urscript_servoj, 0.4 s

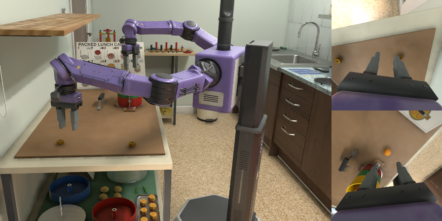R joints 118 16 68 66 85 109 25, 584 -82 181, 0 1 -100, -26 -96 -1, 54. L joints 130 87 59 78 -48 -122 -48, 432 617 107, 0 0 -100, 99 16 0, 40. Torso joints 655. Base. Camera -304 1433 536, 38 -86 -33, -91 -41 2
servoj([2.0622, 0.2780, 1.1893, 1.1453, 1.4867, 1.9026, 0.4287]) # right
rq_move(108) # right
servoj([2.2698, 1.5253, 1.0247, 1.3700, -0.8333, -2.1350, -0.8353]) # left
rq_move(147) # left
set_torso([0.655])
set_base([0.000, 0.000, 0.0000])

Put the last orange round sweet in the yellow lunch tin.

servoj([1.8823, 0.3262, 1.1789, 1.2487, 1.4395, 1.6763, 0.5911]) # right
set_base([0.000, 0.000, -0.0004])
